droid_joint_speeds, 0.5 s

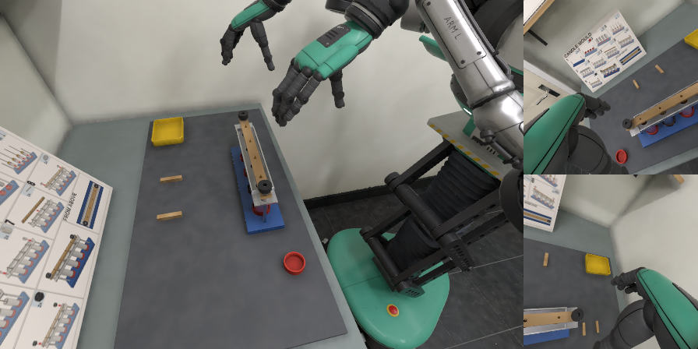R joints 94 57 -72 102 57 -101 73, 540 -297 300, -1 -1 -100, 80 -60 0, 96, tips 15 -12 123, 21 106 124, 4 106 125, -13 107 122, -28 104 102. L joints 82 10 -57 97 42 -110 64, 492 -45 313, 0 0 -100, -100 0 0, 96, tips 15 12 123, 21 -106 124, 4 -106 125, -13 -107 122, -28 -104 102. Torso joints 311. Base. Camera 685 317 551, -20 -68 -71, -96 28 0

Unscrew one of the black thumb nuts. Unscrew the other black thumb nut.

[0.01, 0.00, 0.00, 0.02, 0.00, -0.02, 0.01, 0.00, 0.000, 0.000, 0.000, 0.000, 0.000, 0.000, 0.000, 0.000, 0.000, 0.000, 0.000, 0.000, 0.000, 0.000, 0.000, -0.01, 0.02, 0.01, 0.03, 0.00, -0.01, 0.01, 0.00, 0.000, 0.000, 0.000, 0.000, 0.000, 0.000, 0.000, 0.000, 0.000, 0.000, 0.000, 0.000, 0.000, 0.000, 0.000, 0.000, 0.079, -0.078, -0.143]
